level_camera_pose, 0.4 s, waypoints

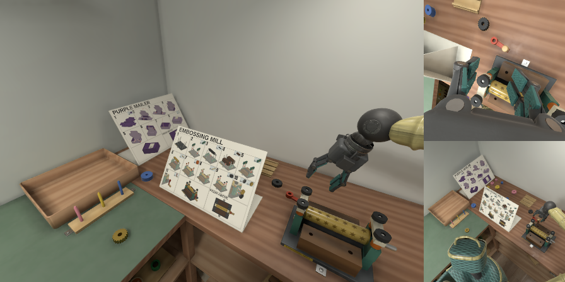R 374 402 489, -23 94 25, 81 33 -48, 68. Base. Camera 600, 0 47 88, 100 0 0
R594601372477594525581533452068 B500500500

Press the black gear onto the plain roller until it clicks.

R588607388461587529544546423068
